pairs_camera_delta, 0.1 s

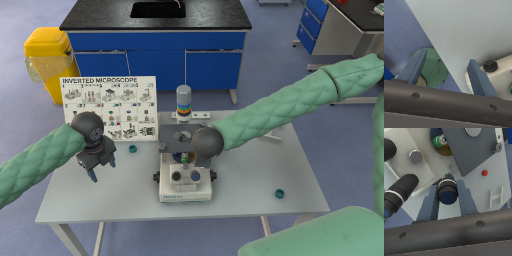R 35 87 920, -3 22 97, 18 -96 22, 28. L -299 145 903, -2 71 71, 61 -55 57, 67. Camera 950, 2 -71 -71

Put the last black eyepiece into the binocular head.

R: position x=-40 y=+25 z=-43 rotation rx=+4.0 ry=-1.6 rz=-6.1 grip=-11 | L: position x=+0 y=+0 z=+0 rotation rx=+0.0 ry=+0.1 rz=+0.0
